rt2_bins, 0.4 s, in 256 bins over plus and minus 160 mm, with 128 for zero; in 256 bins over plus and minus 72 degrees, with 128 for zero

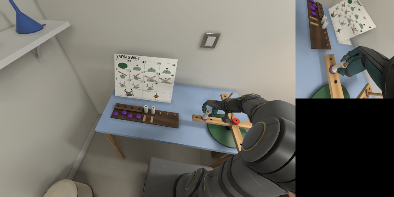R 415 -82 150, 0 -2 -100, 79 61 -1, 20, tips 13 22 105, 18 54 106, 3 55 106. Base. Camera 16 171 682, 64 11 -76, 17 -99 0

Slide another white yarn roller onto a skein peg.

0 133 146 153 128 128 129 152 128 124 128 128 134 128 128 134 128 128 128 128
